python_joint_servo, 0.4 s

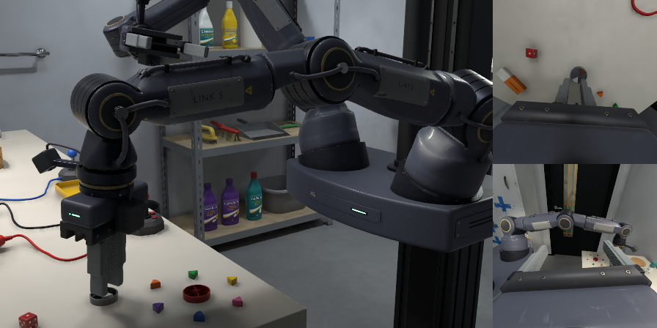R joints 28 24 15 92 55 92 52, 452 -154 1106, -5 100 -7, 98 6 17, 110. L joints -9 79 -32 17 15 83 123, 712 147 833, 4 -7 -100, -85 -52 0, 21. Torso joints 450. Camera 920 778 1145, -54 -81 -25, -83 56 -1
right.servo_j([0.484, 0.427, 0.256, 1.601, 0.969, 1.606, 0.915])
right.gripper.move(0.110)
left.servo_j([-0.163, 1.384, -0.556, 0.303, 0.265, 1.456, 2.143])
left.gripper.move(0.021)
torso.move(0.450)

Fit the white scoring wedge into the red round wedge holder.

left.servo_j([-0.161, 1.392, -0.554, 0.320, 0.265, 1.429, 2.139])
